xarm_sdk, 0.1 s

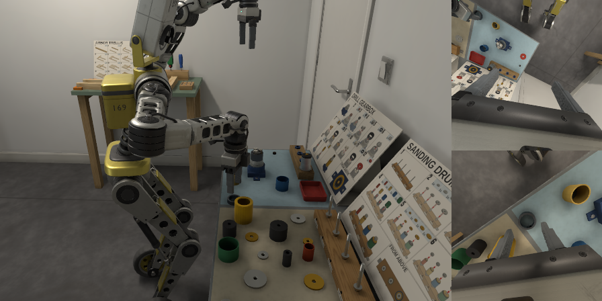R 273 -380 67, 0 0 -100, 58 82 0, 58. L 401 -47 452, 0 0 -100, 0 100 0, 110. Base. Camera 38 -1248 613, 21 88 -43, 97 -23 0
right.set_servo_cartesian([273.5, -379.7, 66.5, -179.9, 0.1, 144.6])
right.set_gripper_position(445)
left.set_servo_cartesian([401.3, -47.0, 452.2, -179.9, 0.1, -180.0])
left.set_gripper_position(850)
base.move(0.0, 0.0, 0.0)

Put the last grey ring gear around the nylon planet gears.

right.set_servo_cartesian([273.4, -379.7, 62.5, -179.9, 0.1, 144.5])
left.set_servo_cartesian([401.2, -47.0, 452.2, -179.9, 0.1, -180.0])
base.move(0.1, 0.0, 0.0)
